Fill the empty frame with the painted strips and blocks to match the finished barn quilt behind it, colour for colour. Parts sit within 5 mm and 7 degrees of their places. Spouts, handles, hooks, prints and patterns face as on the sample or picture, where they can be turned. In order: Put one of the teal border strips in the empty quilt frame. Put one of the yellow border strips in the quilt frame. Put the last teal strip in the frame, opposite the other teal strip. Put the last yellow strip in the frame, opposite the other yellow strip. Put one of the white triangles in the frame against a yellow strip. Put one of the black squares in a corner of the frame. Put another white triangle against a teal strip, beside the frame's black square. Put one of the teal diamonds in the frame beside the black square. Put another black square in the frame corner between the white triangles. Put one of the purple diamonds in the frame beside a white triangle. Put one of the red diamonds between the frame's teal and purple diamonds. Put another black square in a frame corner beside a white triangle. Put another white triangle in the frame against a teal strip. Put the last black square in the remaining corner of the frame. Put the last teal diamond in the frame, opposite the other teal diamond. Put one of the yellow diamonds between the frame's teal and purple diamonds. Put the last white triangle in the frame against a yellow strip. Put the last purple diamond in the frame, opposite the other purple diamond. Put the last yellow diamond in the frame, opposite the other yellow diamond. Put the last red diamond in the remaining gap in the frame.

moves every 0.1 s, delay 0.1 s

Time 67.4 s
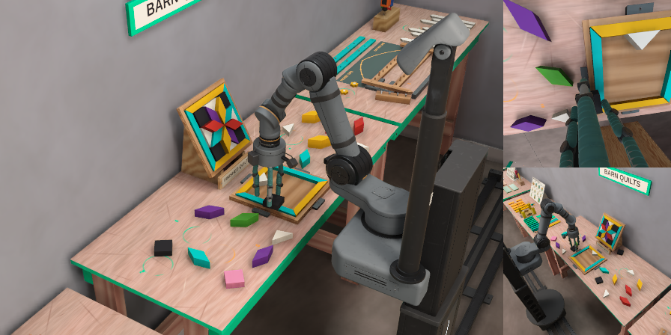C534 R515821698499600499493501600062e545702677

R525510525501505500500
R518513518501504500500
R509512510
R502509503
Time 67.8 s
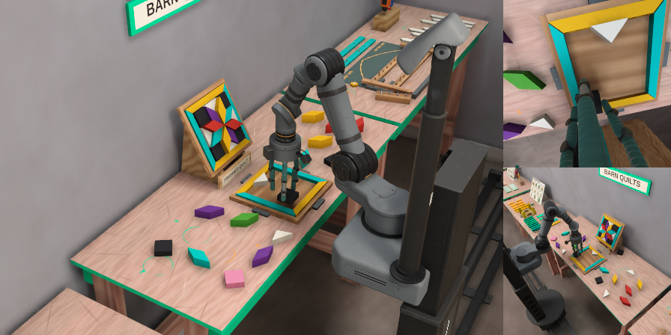C534 R526825709499600499501501600062e550703686

R500505500
hold
hold
hold
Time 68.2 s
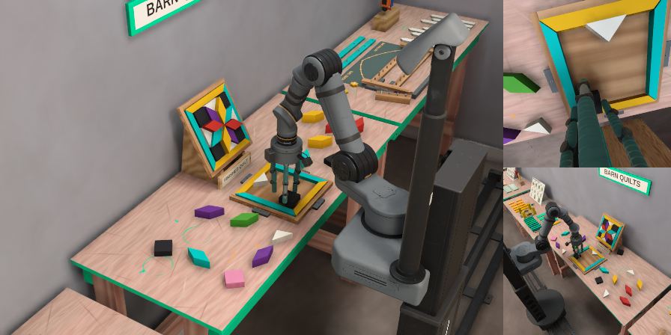C534 R526828710500600500502500600062e549704687

R500501500
R500503500
R500504500
R500505500
R500505500
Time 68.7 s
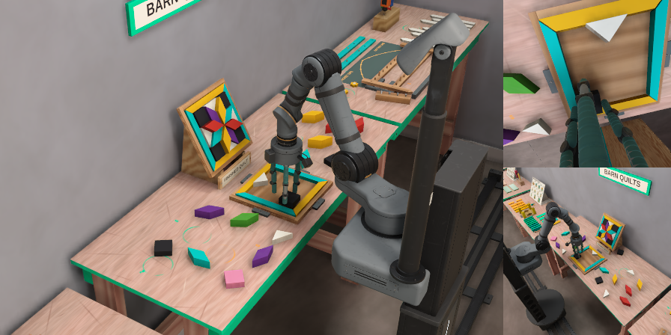C534 R526829710500600500501500600062e548705688

R500504499
R500504499
R500504499
R500505499
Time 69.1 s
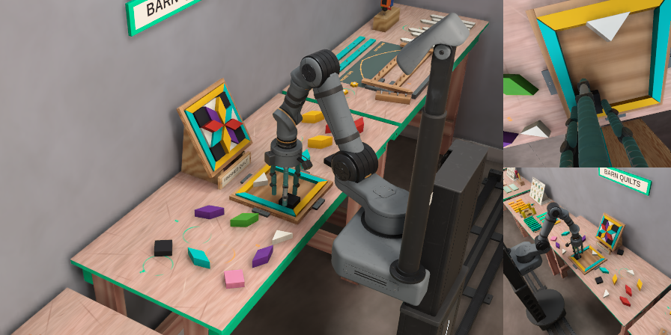C534 R526831710500600500501500600062e547706689

R501505498
R501503498
hold
hold
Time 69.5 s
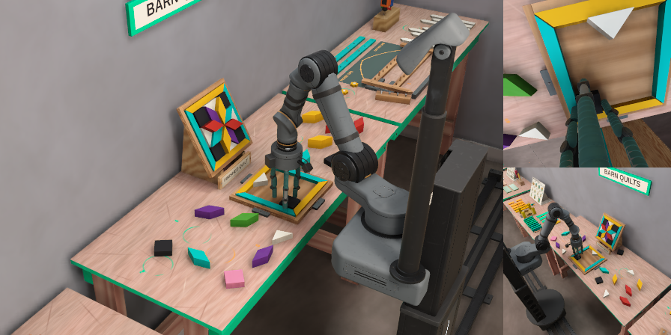C534 R527833710500600500502500600062e546707690

R500501500500500500510
R500501500500500500509
R500500500
hold
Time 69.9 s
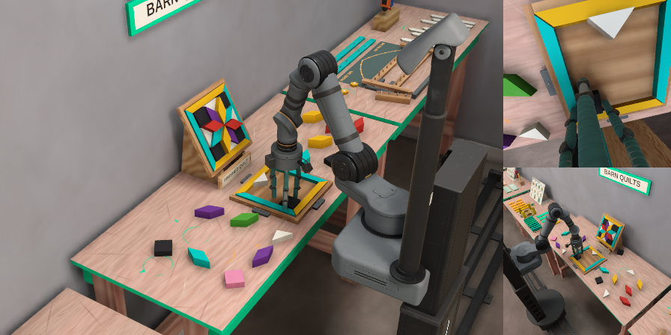C534 R527833710500600500502500600070e546707690

hold
hold
R500494500
R500488499
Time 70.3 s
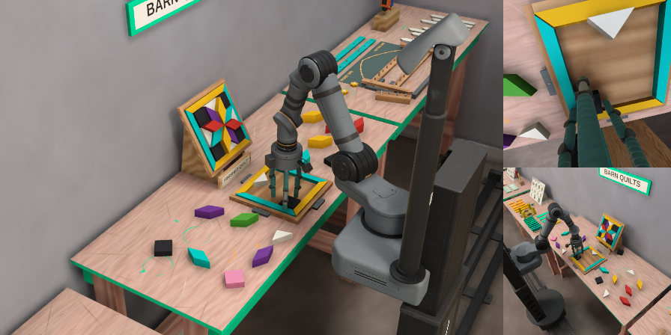C534 R527833709500600500502500600071e546707690

R499485494500498500500
R498485486500495500500
R496488472500490500500
R495491461499487499473
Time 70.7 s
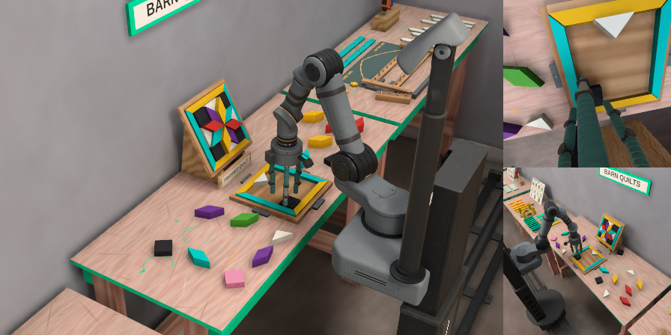C534 R526826705499600500496500600071e549703685

R496495461499487499500
R496498466500488500500
R496500469500489500500
R496500471499490500500e501498488
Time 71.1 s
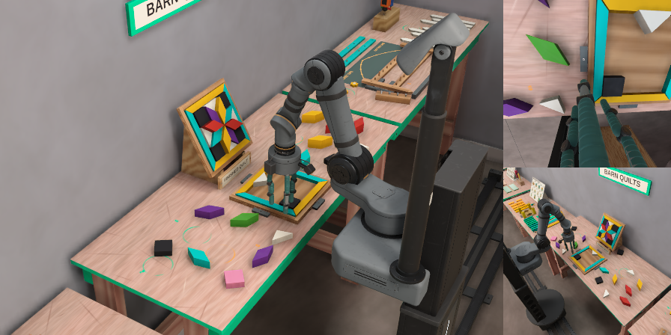C534 R524824689500600501477499597054e549700674

R496501472499491500500e505500494
R498502474499491500500e504501496
R498502475499491500500e502501495
R497504474499492500500e499502494
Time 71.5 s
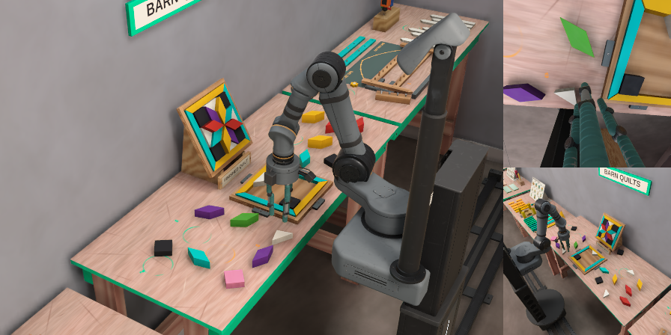C534 R523825678500600501464499593044e549699669

R497508473499492500500e494504492
R498509479499493500500e492505494
R499509488499496500500
R499506496499498501500
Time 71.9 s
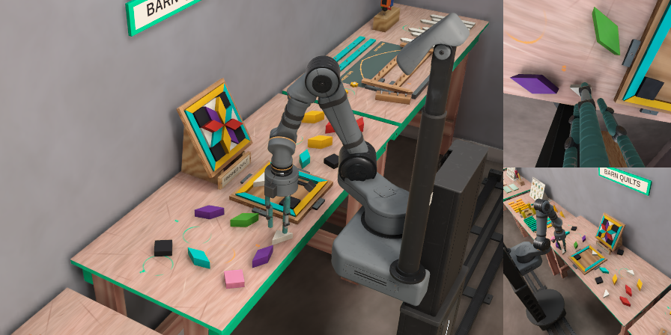C534 R521828668500600501454500589044e547701666

R500503499
hold
R500500500
hold
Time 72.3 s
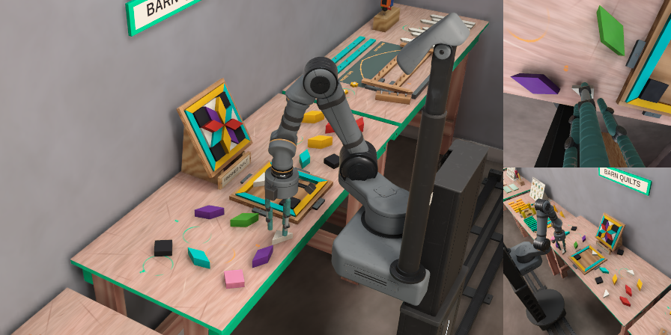C534 R522829667500600500453500588044e545701666

R500503500
R500507501
R501510501
R500512501500500499482e492509503
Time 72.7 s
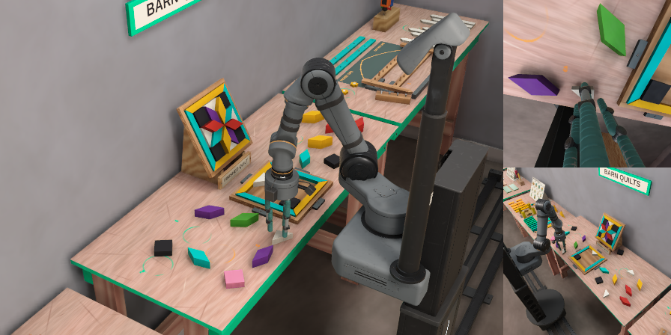C534 R522831668500600500453500588044e544702666

R500510500
R501506500500499500500
hold
R500501500
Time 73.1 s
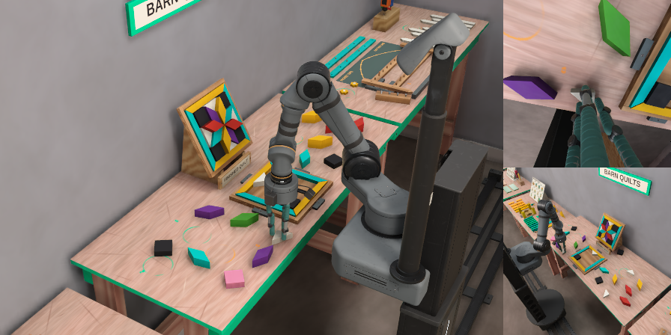C534 R522835668500600500452500588032e541705667

hold
R500501500500500500494
hold
R500497500
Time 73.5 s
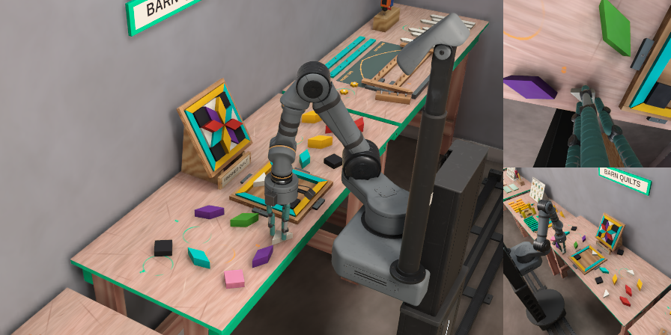C534 R522835668500600500452500588031e541705667

R500492500e512496500
R500484500e523493501
R500476500e530490501
R500474502500502500500e529490502
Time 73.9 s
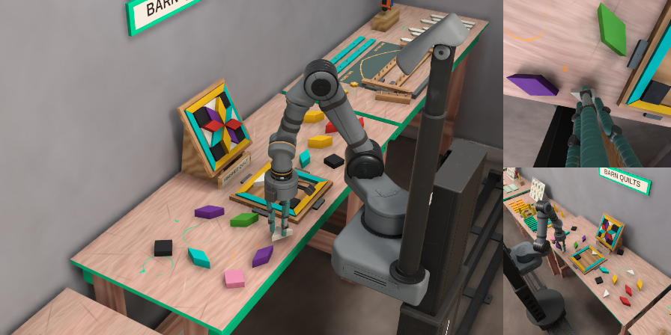C534 R522830668500600500452500588031e546704667

R499479506500505500500e523494504
R498485513499508500500
R497490519499512500500
R496495524500515500500
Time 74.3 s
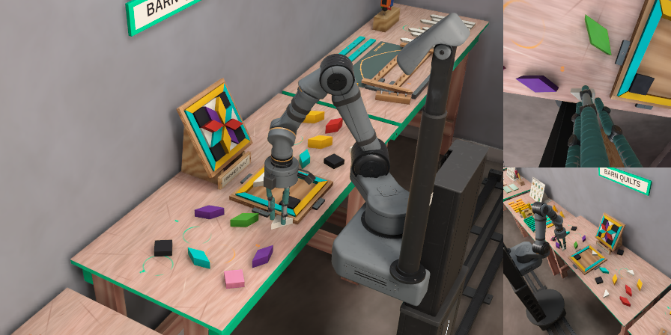C534 R521821672500600499460501592031e556701668

R496498527501517500500
R496500528501518500500
R496500528500518500500
R496500528500518500500
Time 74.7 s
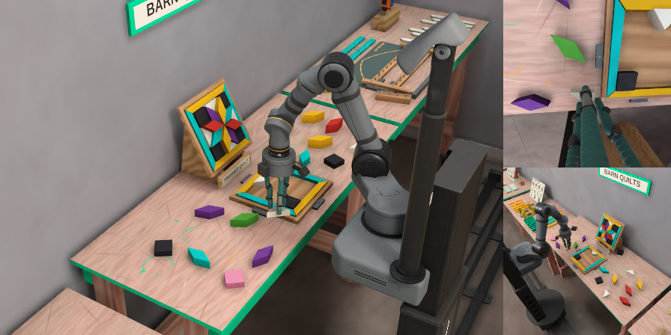C534 R520820683500600499485501599031e556701674

R496500528501518500500
R496500528501518500500
R496500528501518500500
R496500528501518500500
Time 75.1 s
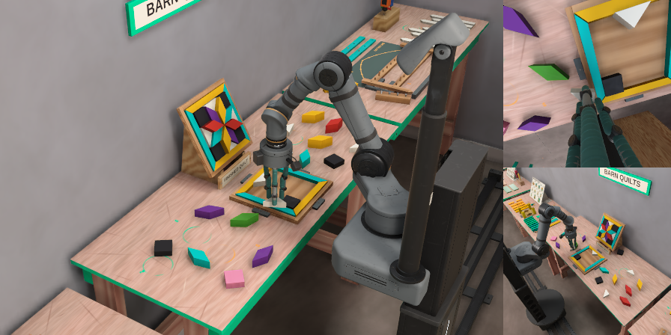C534 R518820695500600499512501599031e555703680

R496500528501518500500
R496501527501517500500
R497503526500516500500
R497505522500514501500
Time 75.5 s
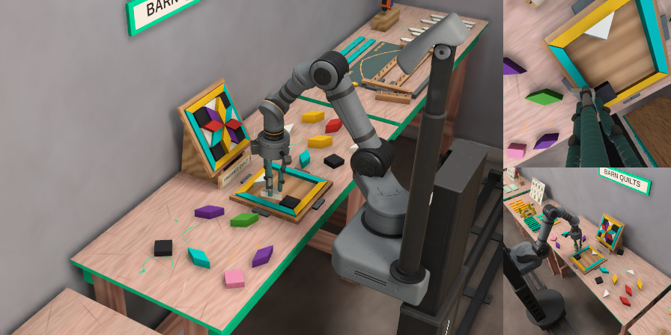C534 R516821707501600499538500593031e553706686

R497508518501511501500
R498510512501508500500
R499509506
R499506502
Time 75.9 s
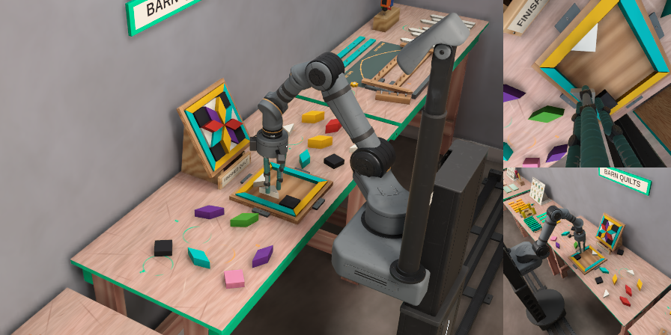C534 R515824714501600499551500586031e551709691

hold
hold
R500500500500501500500
hold
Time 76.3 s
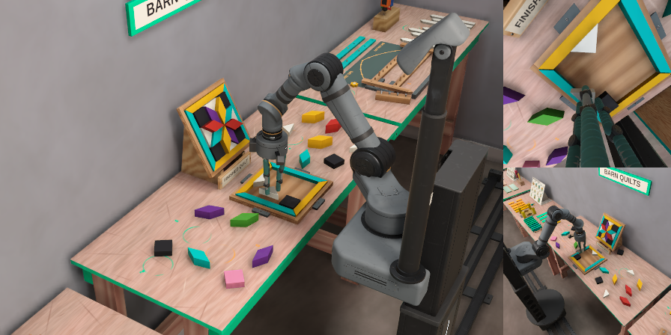C534 R515825714500600500551500586031e550710691

hold
R500502500
R500504500
R500505500
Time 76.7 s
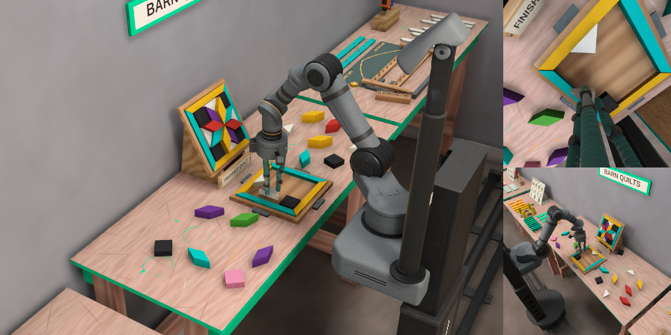C534 R515826714500600500552500585031e550710692

R500505500
R501506500
R501506500
R500505500
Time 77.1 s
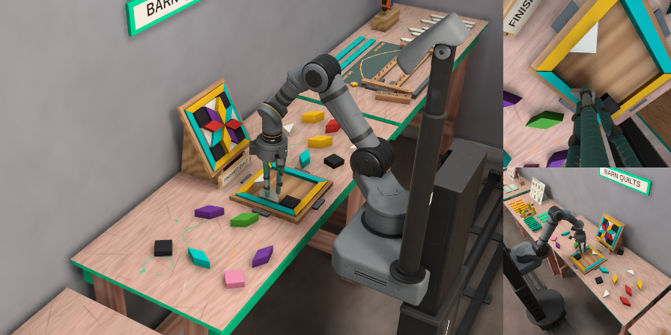C534 R515828714500600500552500585031e549711692

R500505500
R500506499
R499506499
R499505499501499501500
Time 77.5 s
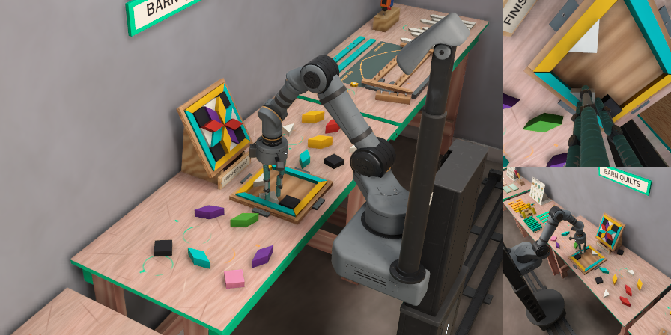C534 R515831714500600500552500585031e548712693

R499505499
R500504500500500500500
hold
hold
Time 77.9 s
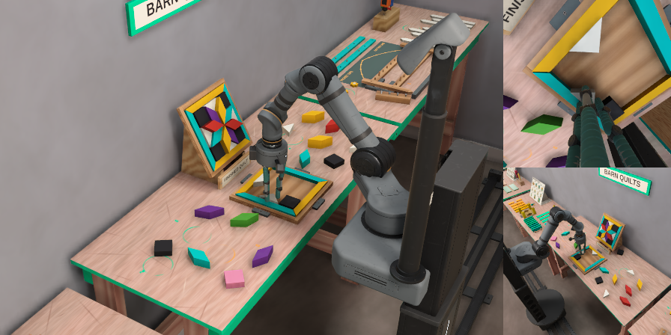C534 R515832714500600500552500586031e547713693

R500501500500500500510
R500501500500500500508
hold
hold
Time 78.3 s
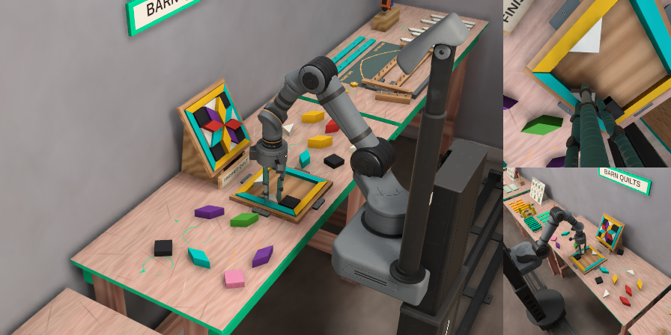C534 R515833714500600500552500586039e547713694

hold
hold
R500494500
R499489499
R495485493500501500500
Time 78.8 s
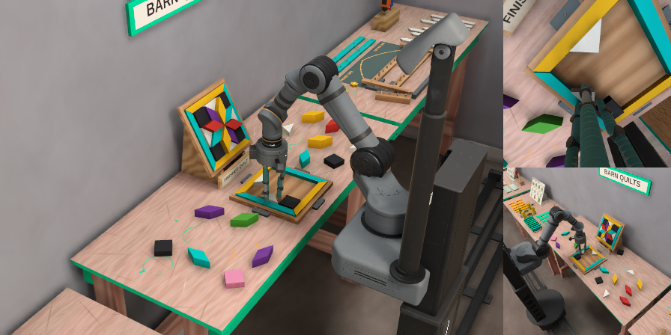C534 R515831714500600500552500586039e547713693

R489484485
R480487474500502500500
R473492464500503500519
R469496459500503499500
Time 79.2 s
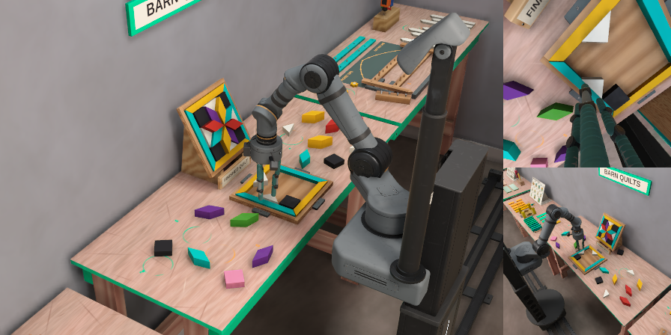C534 R509825705499600500554500584039e547709688

R468499457500503499500
R468500456500504500500
R469500456499504501500e480505477
R468500457499503501500e480507478
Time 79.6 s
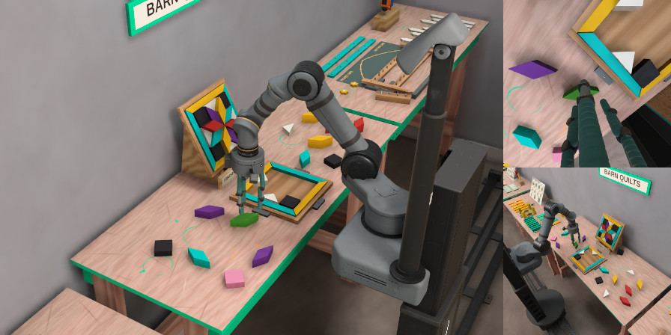C534 R495825687500600501558499581058e537709677

R468500458500503500500
R468501457500503500500
R468501456500503501500
R468500457499504501500
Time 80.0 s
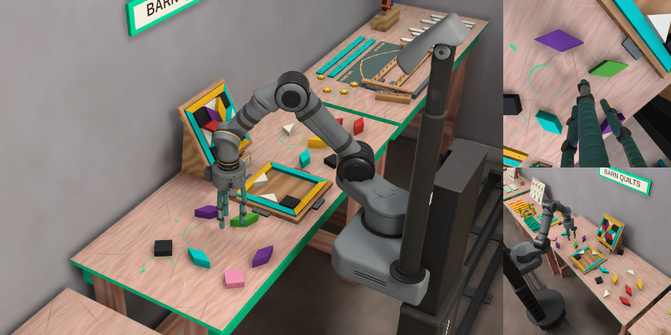C534 R481825668501600501562499578058e527712666

R469499458499504500500
R470501460500503500500
R471503462500502501500
R476504468500502501500
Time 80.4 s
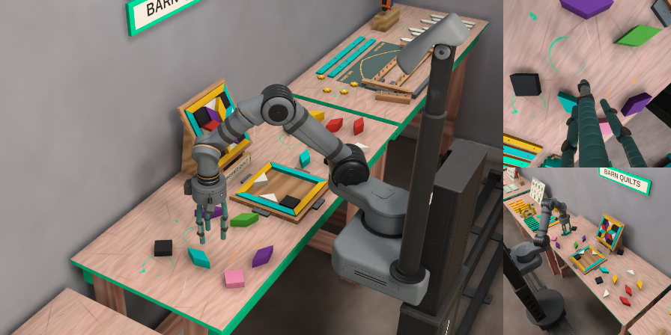C534 R468825650501600501566499575058e516716655

R482504476500502501500
R489505485
R494506492
hold
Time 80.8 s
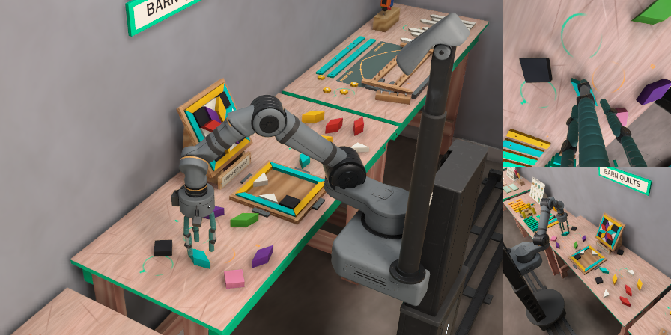C534 R461827641500600501568499573058e510720647

R499501500
R500500500499501500500
hold
R500500501500500500500
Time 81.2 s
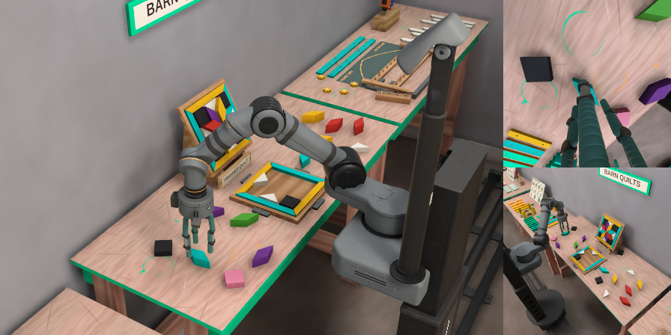C534 R460828641500600500568500573058e509721647

hold
R501501500
R501504500
R501508501
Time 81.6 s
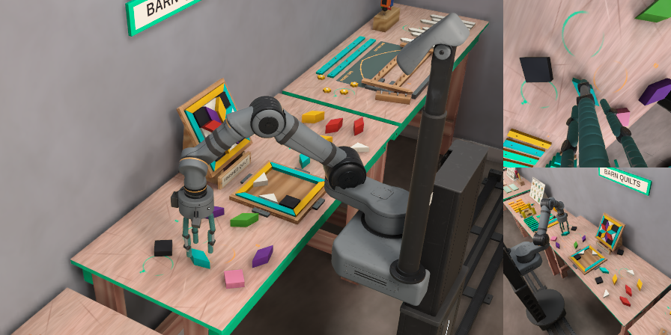C534 R461828641500600500568500573058e509721647

R501511501500499500500
R501511501500499500483
R500508500
R500504500
